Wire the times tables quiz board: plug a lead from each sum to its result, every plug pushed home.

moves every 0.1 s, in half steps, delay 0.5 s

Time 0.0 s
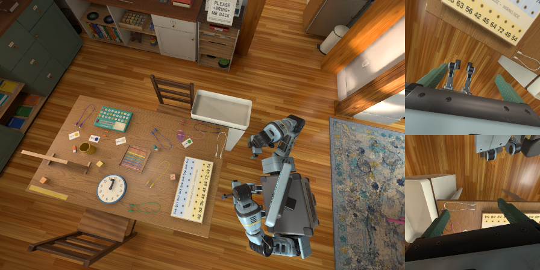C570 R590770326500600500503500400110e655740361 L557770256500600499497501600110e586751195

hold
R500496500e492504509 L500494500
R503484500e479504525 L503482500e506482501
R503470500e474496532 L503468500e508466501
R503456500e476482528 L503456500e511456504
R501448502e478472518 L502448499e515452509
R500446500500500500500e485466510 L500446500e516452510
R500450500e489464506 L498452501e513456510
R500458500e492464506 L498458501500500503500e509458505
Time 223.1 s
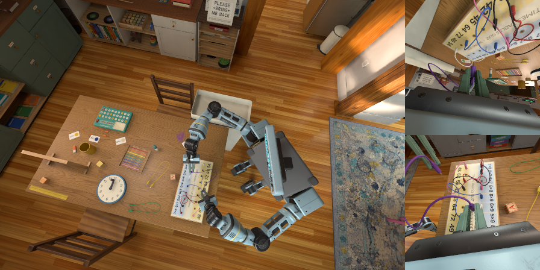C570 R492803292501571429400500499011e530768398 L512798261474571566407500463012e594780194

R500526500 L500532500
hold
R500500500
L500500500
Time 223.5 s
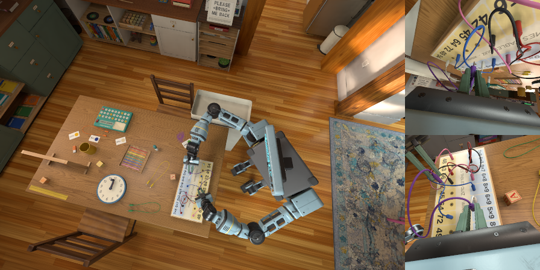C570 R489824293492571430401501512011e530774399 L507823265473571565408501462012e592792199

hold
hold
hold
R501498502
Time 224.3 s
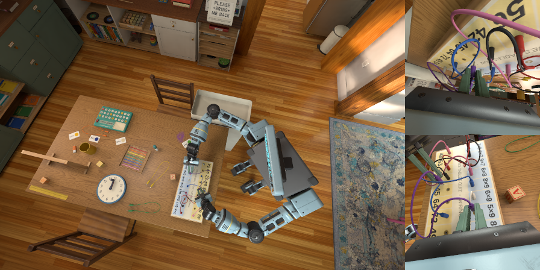C570 R489829293492571430401500512011e530776399 L507830265473571565408500461012e593796200

R500522500504500502500 L497510513
R500524500 L498518510497500500500
R500522500 L498520504
R500518500 L500516500
R498514501 L500514500
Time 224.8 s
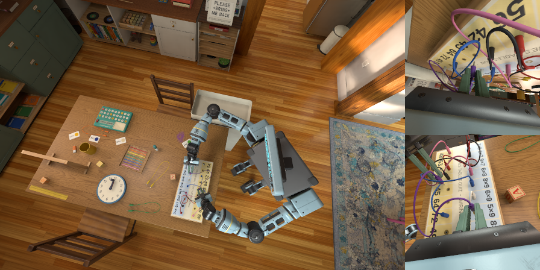C570 R489829293492571430401500512011e530776399 L507830265473571565408500461012e593796200

R498510501 L499512498
R500512500 L500510500
R500512500 L500510500
R500512500 L500512500
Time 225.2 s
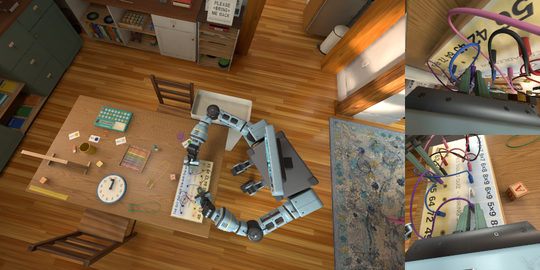C570 R489834293491572431401499512011e530777398 L506833267473572564408500461012e592797202

hold
R500508500
L500506500
hold
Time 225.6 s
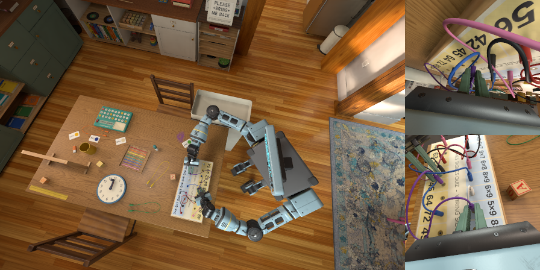C570 R489836293491572431401499512011e530778398 L506835266473572564408499461012e593798202

L500508500
R500508500 L500512500
R500514500 L500520500
R500518500 L500524500
R498522501 L502526499
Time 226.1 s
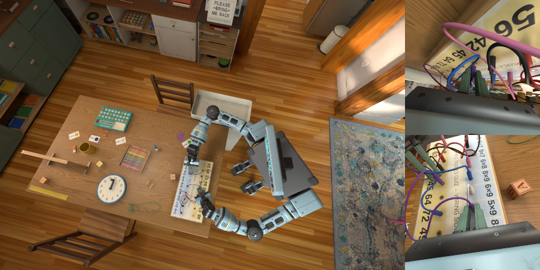C570 R489837293491572431401499512011e530779397 L506836266472571564408499461012e593799202

R498526501 L502532499
R498530501 L500536497
hold
hold
hold
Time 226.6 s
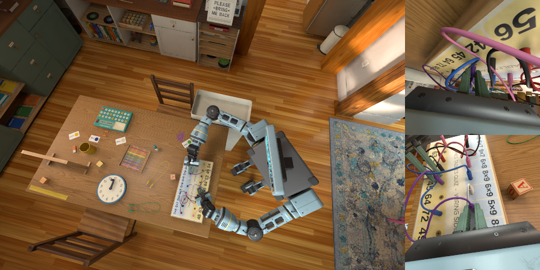C570 R489838293491571430401499512011e530779397 L506837266472571565408499461012e593800202

hold
R498510501 L502510499
R498498501 L502498499
R498496501e496488495 L502494499
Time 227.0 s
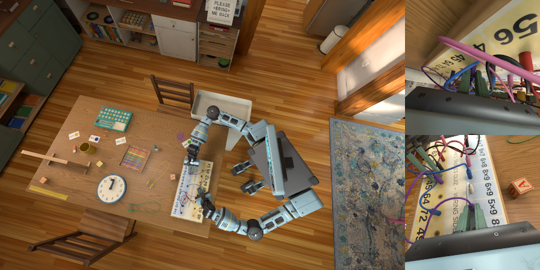C570 R489839293491570430401499512011e530780397 L506838266471570565408499461012e594801203

hold
hold
hold
L500500500
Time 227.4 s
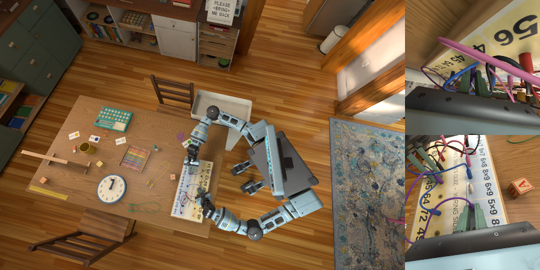C570 R489839293491571430401499512011e530780398 L506838266472571565408499461012e594801203

hold
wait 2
R501496502501500502511 L500500500500500500510
hold
R501500502
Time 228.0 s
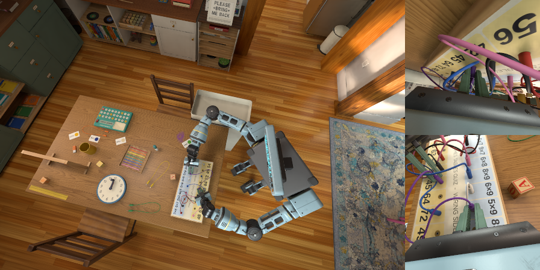C570 R489839293492572431401500512011e529779397 L506838266473572564408500461012e593800203

L500500500
R501494507 L503494495
R505476525 L507480484
R507454543500502500500 L513462469
R510436562502506499500 L520448458
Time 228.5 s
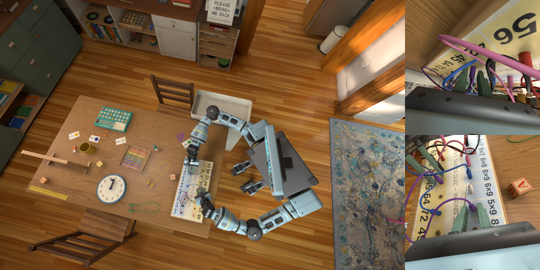C570 R489838294491572431401499512022e530778397 L506838266473572564408500461022e593800203

R509430565506512498500 L522446451496500498500
R507442549515524496500 L520448452488502495500
R504454530522538492500 L518456456480502491500
R504456517528548490500 L515466464471502487500
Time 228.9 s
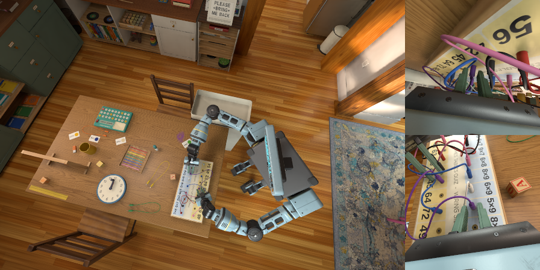C570 R490836296491572431401499512022e531778399 L507837265473572564408500461022e594800201

R508452509530554486500 L514470470463504484500
R510450502529558481500e467458454 L514466473456506484500e471422521
R516452497527560480510 L515460472452508483510
R521452491525558477500 L515456472452510483500
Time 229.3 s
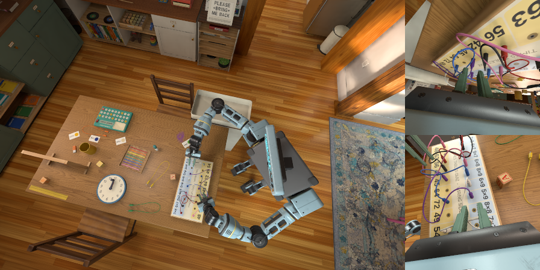C570 R491823308485576437402500522022e538773409 L511826255474575561408499461022e597794194

R527456486522558474500 L518452472452512483500
R532456482520558471500 L520450468452514485500
R535456479516558469500e475458429 L520450465451518488500
R535458476513558469500e482460434 L522450461453520490500
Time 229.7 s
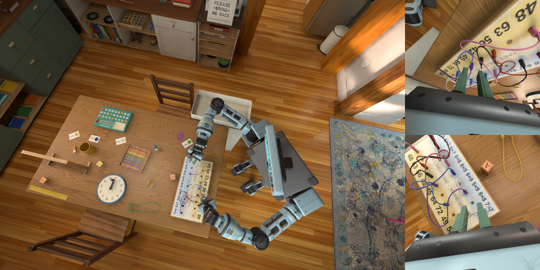C570 R493813311474589462418500557022e534766404 L514818248484590540407499464022e593780195

R535458476510558468500e487468443 L524450460454522491500e502438522
R538458474506558466500e492476452 L526448456455526493500e509440508
R538458471502558465500e495480463 L526446456458530496500e514446499
R537458469498558466500 L524446457460534499500
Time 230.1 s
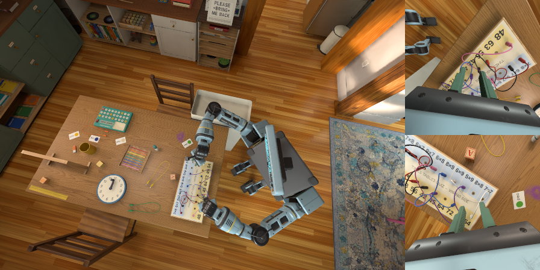C570 R498803308480597488450500586032e527757390 L518808242498600507404500473032e588765203

R536458468493556467500 L523446455464536501500
R536458465490556466500 L521446457467540504500
R536458462487558469500 L521446457471542506500
R535456461486558470500 L521446459477544506500
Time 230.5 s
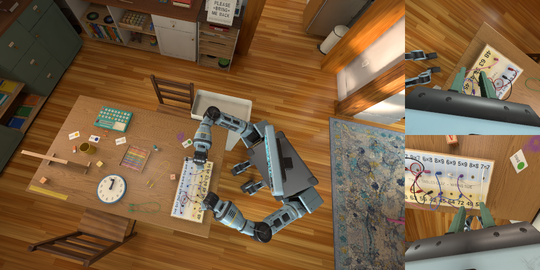C570 R506794303502600500491500600032e524750377 L523797233503596472401500489032e588752208

R533456462481558471500 L518448462479546507500e556466448
R531456462478558474500 L518452465482548507500e562470446
R528456461475556476500 L517456468488548507500e563482445
R527458460473554480500 L515460472492544506500e563492445
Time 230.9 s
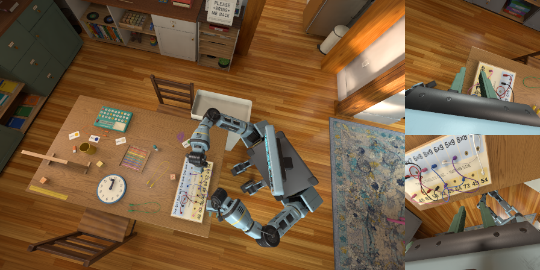C570 R513786297523597493528501596032e524748373 L528787224493587450401500513032e593743203

R523460462474552485500 L514464476495540504500
R520462468477544488500 L512468480497534503500
R516470476482532491500 L510476484498524501500
R507486486491516495500
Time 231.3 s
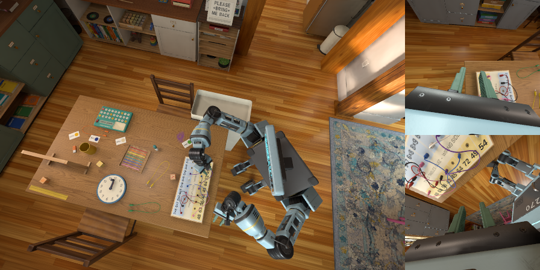C570 R521775288535587465570500571032e525748378 L533774215467575442413500549032e605736192

L502498499500502500500
hold
hold
hold
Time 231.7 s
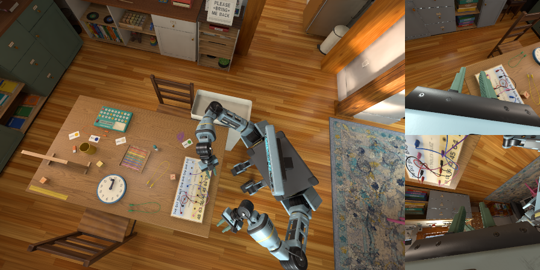C570 R526768281528575441590501544032e528748386 L536767210450571451430500571032e618735181

hold
B499500502
B495500505
B491501509
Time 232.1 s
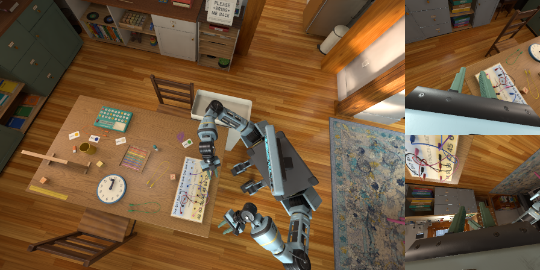C570 R527765278524571433594500534032e529748388 L537765209446571454436500577032e621736180

R504498502 B486501514
B482501518
B478501522
B474501526
B470501531
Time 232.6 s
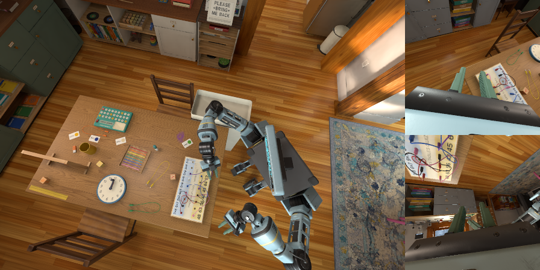C570 R528765278525571434594500535032e529748387 L538765208446571454435500576032e622736180

B466501535
B462501538
B458501542
B455501546
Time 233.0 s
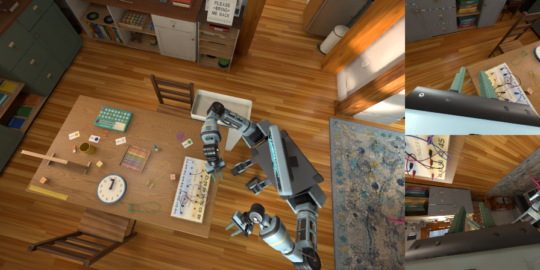C570 R536765275528571435592500540032e531748384 L550765206449571451431500573032e635736182

B452501549
B448501552
B445501555
B442501559
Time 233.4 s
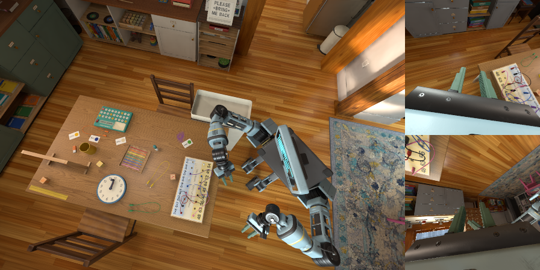C570 R553765270534571438587500549032e537748379 L573765203454571446424500565032e661736188

B440501561
B437500564
B435500566
B433500569
